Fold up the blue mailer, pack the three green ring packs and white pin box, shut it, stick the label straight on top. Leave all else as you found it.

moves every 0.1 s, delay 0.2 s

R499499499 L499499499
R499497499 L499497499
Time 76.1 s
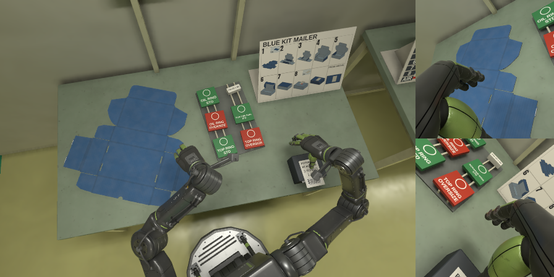C570 R591743321500600500447500585096t515488623i521606624m504606625r487607622l472604602e637756274 L488723309500600499553499415096t515512623i521394624m504394625r487393622l472396602e453716245

R500491499e500494500 L500492499e502492500
R500484499e500487500 L500485499e501485501
R499478499e500480500 L499478499e501479501
R499474499e500476500 L499474498e502476500
R499472499e501475500 L499473498e503475500
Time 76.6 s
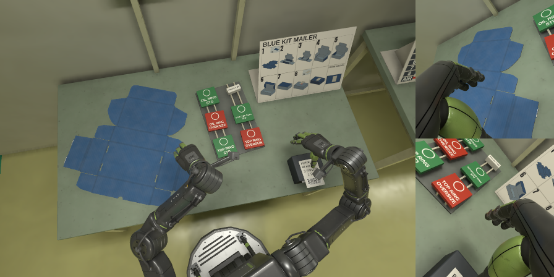C570 R591738321500600500447500585096t515488623i521606624m504606625r487607622l472604602e637750274 L488717309500600499552499415096t515512623i521394624m504394625r487393622l472396602e453710245

R500474498e500477500 L500475499e503476500
R500478499e500481500 L500478499e502478500
R499479499e500482500 L500479499e502480500
R499480499e500482500 L499480499e502481501
R499480499e500483500 L499480498e501481501
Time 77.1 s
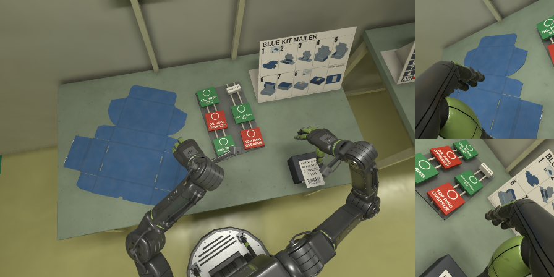C570 R591725321500600500447501585096t515488623i521606624m504606625r487607622l472604602e637737275 L488704309500600499552499415096t515512623i521394624m504394625r487393622l472396602e454698245

R500479499e500482500 L499479498e501480500
R500480498e500483500 L499480499e501481500
R499481498e500484499 L500481499e501482501
R499483499e499486499 L500484498e500483501
R500489499e499491499 L500490498e499488501
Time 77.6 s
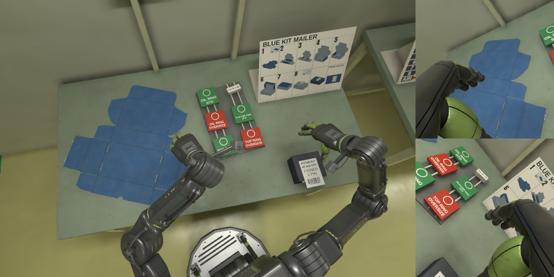C570 R591714321500600500447501585096t515488623i521606624m504606625r487607622l472604602e637727275 L488693309500600499552499415096t515512623i521394624m504394625r487393622l472396602e454687245

hold
hold
hold
hold
hold
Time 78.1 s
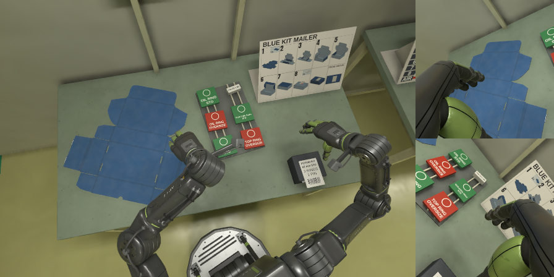C570 R591712322500600500447501585096t515488623i521606624m504606625r487607622l472604602e637725274 L488691309500600499553499415096t515512623i521394624m504394625r487393622l472396602e453684245

R488508492501493501500e501506495 L490511484501507500500e474507491
R477518486501487501500e501514492 L481525470502513500500e448512479
R471521483501485501500 L476532463502515500500e442510470
R471520483501484502500 L477533462501516500500e446507464
R474521484501484502500 L479533463501516499500e451507460
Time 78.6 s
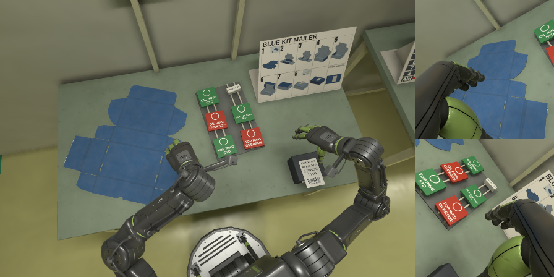C570 R583719317499600501434499576096t515488623i521606624m504606625r487607622l472604602e637729272 L482700300499600502539502408096t515512623i521394624m504394625r487393622l472396602e435688237

R475523484500484502500 L480533463500516499500e456516460
R474522484500485502500 L480533463500516500500e461527461
R473522485501485502500 L479532464501516500500e466530459
R473522485501485502500 L479532464501516499500e469534455
R474521484501485502500e498508496 L479532464501516499500e475537453
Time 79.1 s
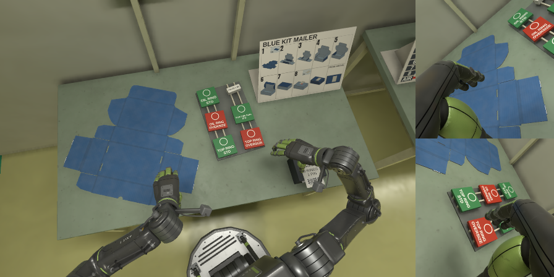C570 R570730310496600501417497556096t515488623i521606624m504606625r487607622l472604602e635736270 L472717282501600504513504401096t515512623i521394624m504394625r487393622l472396602e416695220

R474521484501484501500e496510497 L479532464501515500500
R474522484501484502500e495510497 L479531464501515500500
R473522485501485502500e496508499 L479531465501516500500
R473523484500485502500 L479532465501516500500
R474521485501485502500 L479532465502515500500
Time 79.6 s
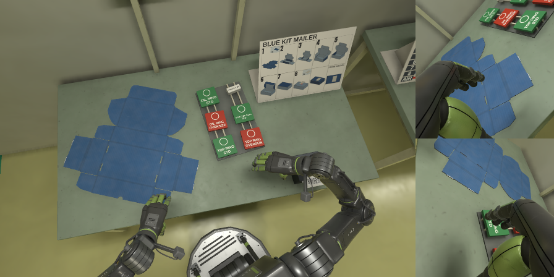C570 R554744301493600501404493526096t515488623i521606624m504606625r487607622l472604602e633743268 L460736262503600506480507402096t515512623i521394624m504394625r487393622l472396602e401715185

R474521485501484502500 L479532465502515500500
R474522485501484502500 L479532465501516500500
R474523485501485502500 L479532465501516500500
R473522485501485502500 L478532466501516500500
R475520487501486502500 L480530468501515500500
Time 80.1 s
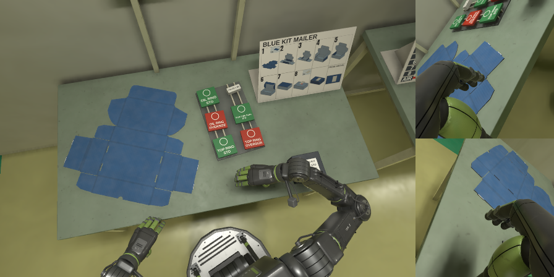C570 R541755294491600499400491499096t515488623i521606624m504606625r487607622l472604602e631744271 L450752245505600508456510411096t515512623i521394624m504394625r487393622l472396602e403716155

R485512492500491501500 L487518481501509500500
R495504498
hold
L501499500
hold
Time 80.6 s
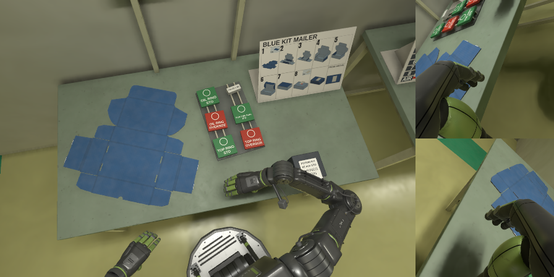C570 R533762290489599498402489483096t515488623i521606624m504606625r487607622l472604602e625747275 L443762234507599509442511420096t515512623i521394624m504394625r487393622l472396602e408710139

hold
hold
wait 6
Le501502500
Re500501500 Le501507499
hold
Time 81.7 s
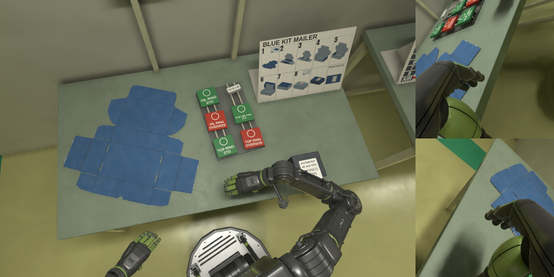C570 R533762290489599498402489483096t515488623i521606624m504606625r487607622l472604602e625748275 L443762234506599509441511420096t515512623i521394624m504394625r487393622l472396602e408710139

Le502508499
R500499500 Le502511500
L501499500e502513500
Le502514499
Le503520500
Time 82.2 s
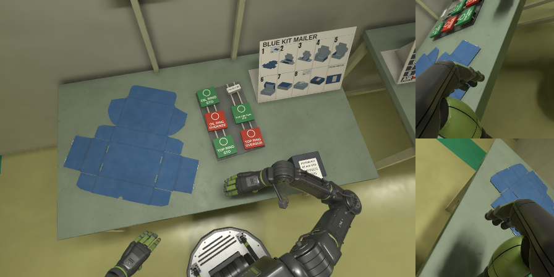C570 R533762290489599498402489483096t515488623i521606624m504606625r487607622l472604602e625747274 L443762234507599509442511420096t515512623i521394624m504394625r487393622l472396602e409715138

Le504525501
Le506532502
Le509539504
Le511541507
Le513542510
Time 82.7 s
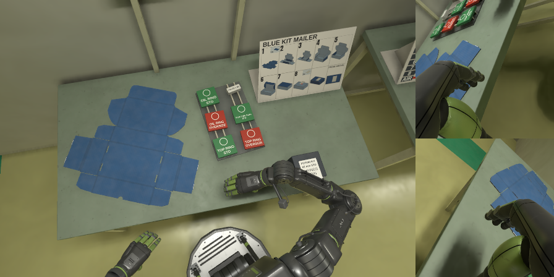C570 R533762290489599498402489483096t515488623i521606624m504606625r487607622l472604602e625747275 L443762234507599509442511420096t515512623i521394624m504394625r487393622l472396602e412730139

Le515542513
L500499500e516540516
Le511527513
hold
hold
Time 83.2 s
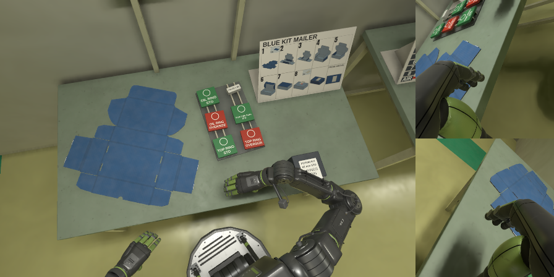C570 R533762290489599498402489483096t515488623i521606624m504606625r487607622l472604602e625747275 L443762234507599509442512420096t515512623i521394624m504394625r487393622l472396602e419750146

hold
Lt514491502i501494498m500497500
Lt545464498i502482491m500486497r499494498l499499499
Lt559435481i504473484m500477494r498484493l497496498
Lt540415461i504470477m500466485r496470483l493489492
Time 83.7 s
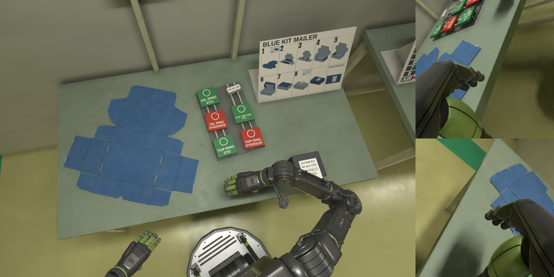C570 R533762290489599498402489483096t515488623i521606624m504606625r487607622l472604602e625747275 L443762234507599509442511420096t519510624i521393624m504393625r487393622l472396602e419751146

Lt500420454i503482484m500472484l490481483
Lt478449470m500480484r497481485l492487488
Lt479477488i501496495m500490490r499491491
Lt489493497r499494494l498498497
Lt495497499l499498497
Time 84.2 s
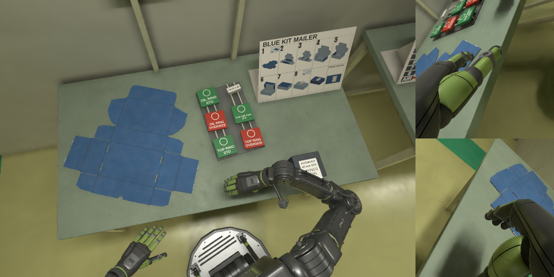C570 R533762290489599498402489483096t515488623i521606624m504606625r487607622l472604602e625747275 L443762234507599509442511420031t563401576i526360600m504350605r483358601l462380589e419751146

Rt514509502i501506498m500503500
Rt545535498i502518491m500514497r499507498l499501499
Rt559565481i504527484m500523494r498516493l497504498 Lr500500499
Rt540585461i504530477m500534485r496530483l493511492 Lt501500500
Rt500580454i503519484m500528484l490519483 Lr500501500
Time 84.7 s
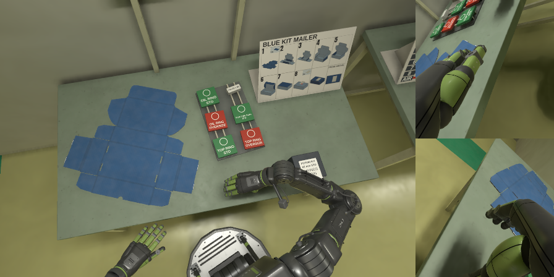C570 R533762290489599498402489483096t535499625i522612622m504612625r487609621l472604602e625747275 L443762234507599509442511420029t556396575i527357597m504347602r482355597l461380589e419751146

Rt478552470m501520484r497519484l492513488 Lt499500500
Ri501503496m501510490r499509492
Ri501503496r499506494l498502497 Lr500499500
Rt495503499l499502497
Ri500503497 B501505497
